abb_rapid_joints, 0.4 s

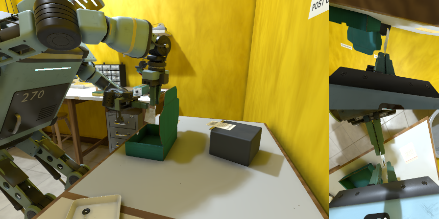R joints 144 -5 -113 58 125 -82 75, 569 55 871, -9 4 -99, 33 94 1, 16. L joints 71 38 -69 132 -33 -62 74, 527 68 850, 94 -34 -1, 34 94 0, 2. Torso joints 281. Base. Camera 763 -614 1028, -22 94 -26, 97 22 0
T_ROB_R: MoveAbsJ [144.0,-5.2,-112.8,58.1,125.2,-81.7,75.2], vmax, fine, tool0;
T_ROB_R: g_MoveTo 16.0;
T_ROB_L: MoveAbsJ [71.1,37.9,-68.6,131.7,-32.8,-61.6,73.7], vmax, fine, tool0;
T_ROB_L: g_MoveTo 1.5;
Set_torso [280.8];
Set_base [0.0,0.0,0.0];

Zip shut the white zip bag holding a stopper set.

T_ROB_R: MoveAbsJ [143.7,-5.1,-112.8,58.2,125.0,-81.5,75.2], vmax, fine, tool0;
T_ROB_R: g_MoveTo 7.0;
T_ROB_L: MoveAbsJ [71.1,37.8,-68.6,131.7,-32.8,-61.6,73.7], vmax, fine, tool0;
T_ROB_L: g_MoveTo 0.3;
Set_base [0.1,-0.1,0.0];
